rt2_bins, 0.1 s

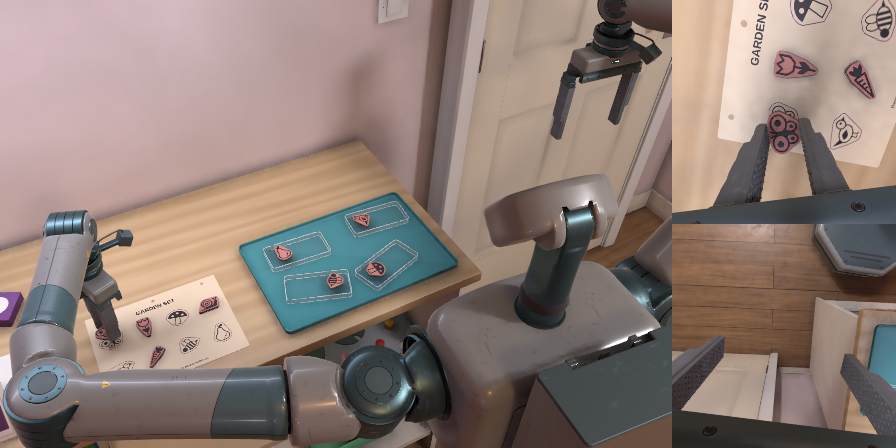R 455 -394 317, 0 0 -100, 0 100 0, 128. L 528 598 44, 0 0 -100, -90 -44 0, 33. Base. Camera -389 473 1073, 68 -27 -68, -37 -93 0

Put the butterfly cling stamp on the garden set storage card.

0 128 128 128 128 128 128 0 128 128 125 128 128 128 208 128 128 128
